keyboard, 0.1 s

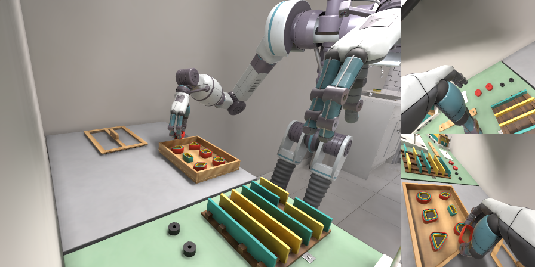R -68 327 905, 0 100 1, -31 0 -95, 49, tips 22 23 153, 34 92 155, 9 92 154. L 228 83 344, 0 100 0, 78 0 63, 119, tips 22 14 152, 30 -130 154, 6 -130 154. Base. Camera 416, 2 34 94, 100 -7 0

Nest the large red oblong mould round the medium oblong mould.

R> d3 s8 q4 x15
